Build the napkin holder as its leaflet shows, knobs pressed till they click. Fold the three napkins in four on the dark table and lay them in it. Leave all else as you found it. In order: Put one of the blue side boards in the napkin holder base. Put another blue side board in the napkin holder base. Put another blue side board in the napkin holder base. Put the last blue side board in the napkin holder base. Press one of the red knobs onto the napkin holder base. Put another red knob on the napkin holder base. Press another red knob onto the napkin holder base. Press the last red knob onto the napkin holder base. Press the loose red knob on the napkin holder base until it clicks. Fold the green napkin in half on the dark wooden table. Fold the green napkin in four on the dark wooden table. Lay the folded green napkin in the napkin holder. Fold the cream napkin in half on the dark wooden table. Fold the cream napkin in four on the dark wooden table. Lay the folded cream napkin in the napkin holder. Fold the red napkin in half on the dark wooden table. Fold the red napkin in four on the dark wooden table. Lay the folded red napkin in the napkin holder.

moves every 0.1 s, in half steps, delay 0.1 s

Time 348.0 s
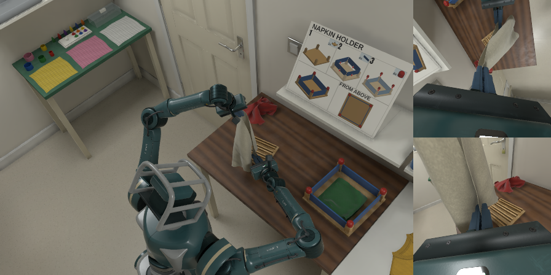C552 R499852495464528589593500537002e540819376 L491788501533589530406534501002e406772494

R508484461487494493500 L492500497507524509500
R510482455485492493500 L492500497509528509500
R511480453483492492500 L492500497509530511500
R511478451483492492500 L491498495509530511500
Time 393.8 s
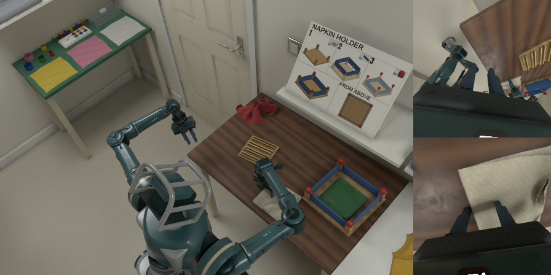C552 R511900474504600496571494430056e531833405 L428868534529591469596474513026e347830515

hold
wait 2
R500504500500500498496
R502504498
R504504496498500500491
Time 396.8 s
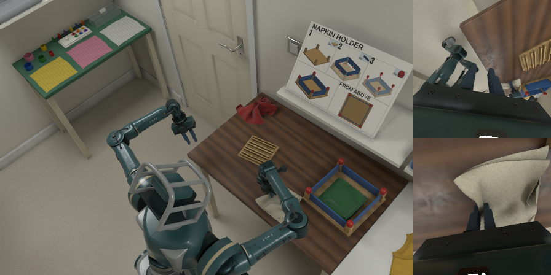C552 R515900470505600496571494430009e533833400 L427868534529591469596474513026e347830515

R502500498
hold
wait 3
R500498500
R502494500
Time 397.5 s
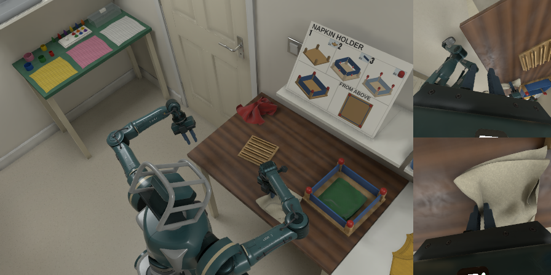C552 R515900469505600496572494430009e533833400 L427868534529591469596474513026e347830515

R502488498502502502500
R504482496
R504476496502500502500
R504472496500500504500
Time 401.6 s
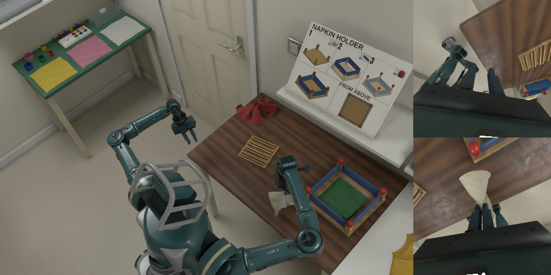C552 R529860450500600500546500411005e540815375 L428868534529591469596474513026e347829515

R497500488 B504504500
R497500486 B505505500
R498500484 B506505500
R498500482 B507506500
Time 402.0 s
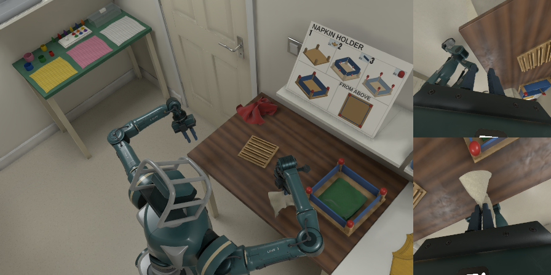C552 R529860450500600501546500411005e540815376 L428868537529591469596474513026e347829518

R498500480 B508506500
R498500478 B509507500
R498500476 B509508500
R495500474 B510509500
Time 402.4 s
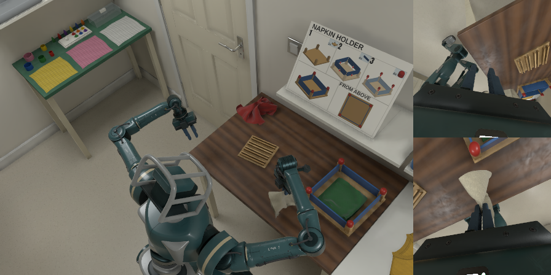C552 R529860450500600501546500411005e541816376 L429868541529591469596474513026e348830522

R495500472 B510509500
R497500470 B511509500
R497500470 B511510500
R497498470 B512510500
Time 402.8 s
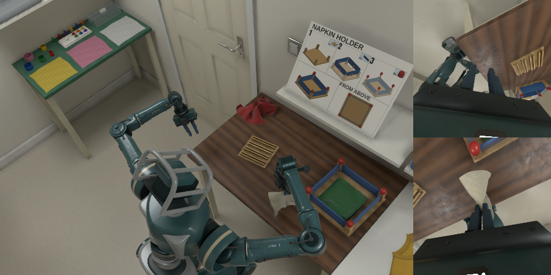C552 R529860450500600501546500411005e542816376 L429868547529591469596474513026e348830528

R495498468 B513511500
R497500466 B513511500
R497500466 B513511500
R495500466 B513511500
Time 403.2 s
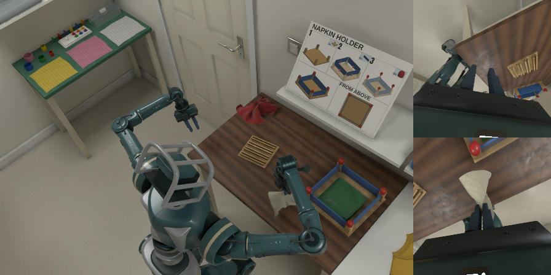C552 R529860450500600500546500411005e543817376 L430868554529591469596474513026e349830535

R495500466 B513511500
R497500466 B513511500
R497498466 B513511501
R495500466 B513511501
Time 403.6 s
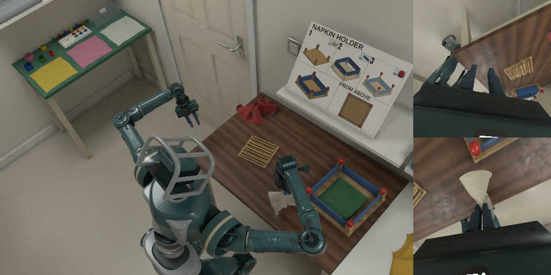C552 R529860450500600501546500411005e543818376 L431868562529591469596474513026e350830542

R495500466 B512511500
R497500468 B512511500
R497500468 B512510500
R495500470 B512510500
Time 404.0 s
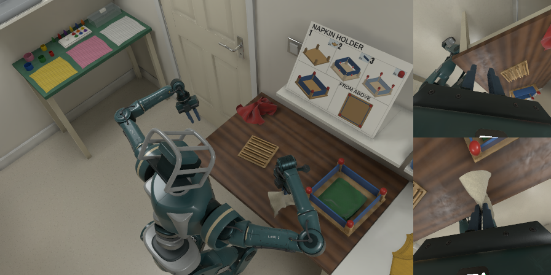C552 R529860450500600501546500411005e542820377 L431868569529591469596474513026e350830549

R497500472 B511509500
R497500472 B510509500
R497500474 B510509500
R496500476 B509508500
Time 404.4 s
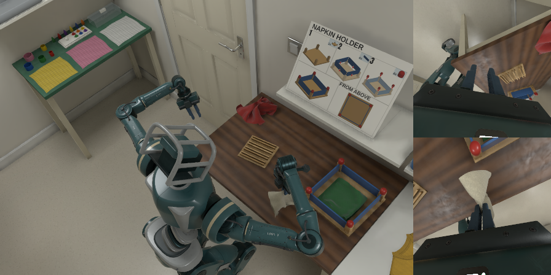C552 R529860450500600501546500411005e541821377 L432868575529591469596474513026e351829555

R496500478 B509507500
R498500480 B508506500
R498500482 B507506500
R498500484 B506506500
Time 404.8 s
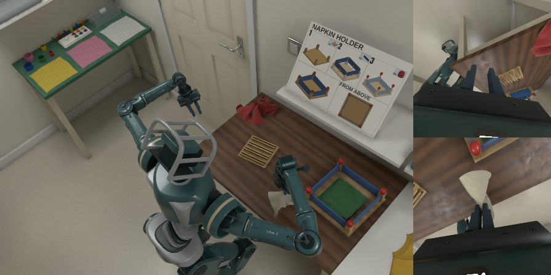C552 R529860450500600500546500411005e540822377 L433868580529591469596474513026e352829560

R499500486 B505505500
R499500488 B504504500
R499500490 B503503500
R499498494 B503502500
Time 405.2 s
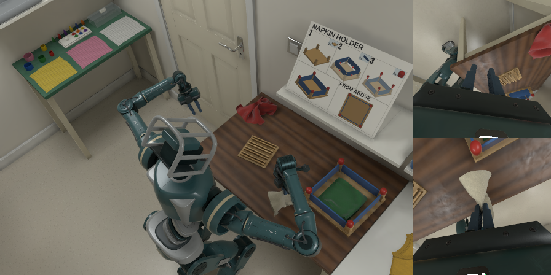C552 R529860451500600500546500411005e539823377 L433868582529591469596474513026e352830563

hold
R500500498
hold
hold
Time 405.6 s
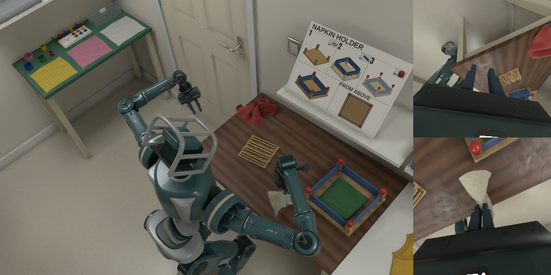C552 R529860450500600500546500411005e538823377 L433868583529591469596474513026e352830564

hold
hold
hold
hold
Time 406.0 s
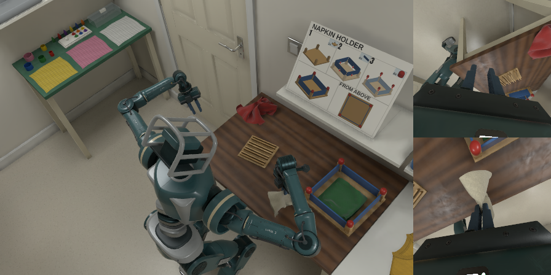C552 R529860450500600500546500411005e538823377 L433868583529591469596474513026e352829564

R502500498500504500500
R506500495500508500500
R509500491500514500500
R513498487500518500500
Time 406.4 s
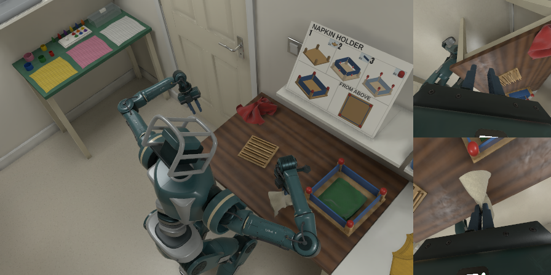C552 R529860450500600500544500410005e538823377 L433868583529591469596474513026e352829564

R517498484500526500500
R520498482500530500500
R522500480500534500500
R522500478500536500500
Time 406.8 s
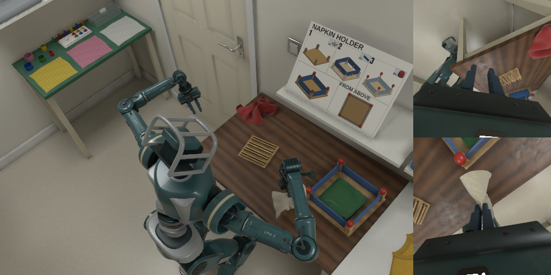C552 R534860446500600501524500403005e536824373 L433868583529591469596474513026e352829564

R522500478498536500500
R524498478498534500500
R524498478500534500500
R524500478500536500500
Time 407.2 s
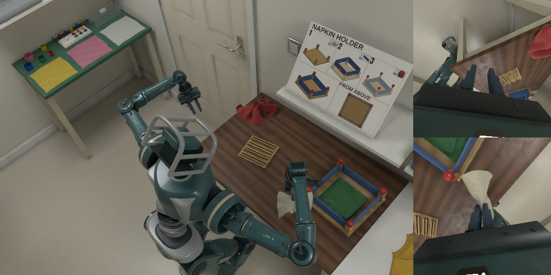C552 R538860442500600500501500400005e534826369 L433868583529591469596474513026e352829564

R522500478500536500500
R522498478498534500500
R524498480498534500500
R528500481500536500500
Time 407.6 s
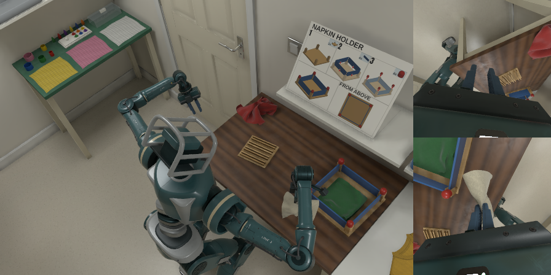C552 R543859437500600500472500404005e531827366 L433868583529591469596474513026e352830564

R532500483500536500500
R535500486500536500500
R539500490500534500500
R545500491500534498500
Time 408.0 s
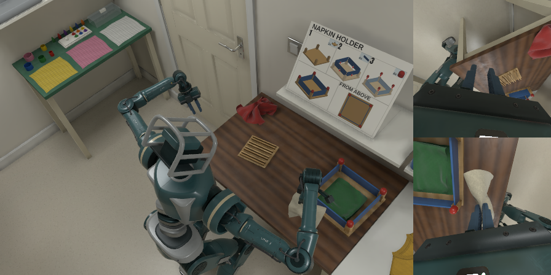C552 R550859434499600500447500415005e530828364 L433868583529591469596474513026e352829564

R546500493498534498500
R544500496498532500500
R538500498500526500500
R530500499500520500500
